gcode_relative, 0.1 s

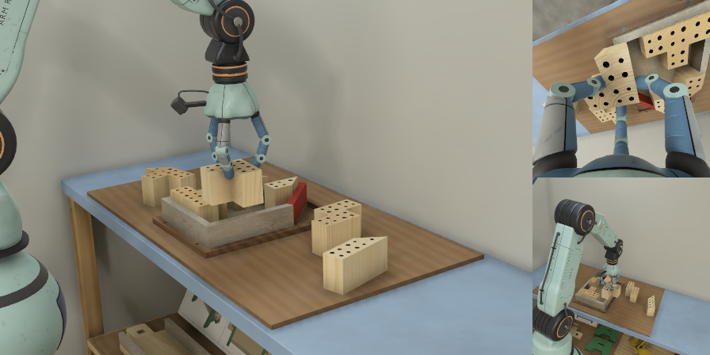R 400 -5 161, 0 -1 -100, 68 74 0, 43, tips 0 -31 146, 25 14 146, -25 14 146. Base. Camera -122 -1272 576, 40 87 -31, 90 -43 -4

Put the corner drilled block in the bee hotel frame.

G91 G1 X4.6 Y23.2 Z-0.2 A0.0 B-0.2 C0.7 S28.4
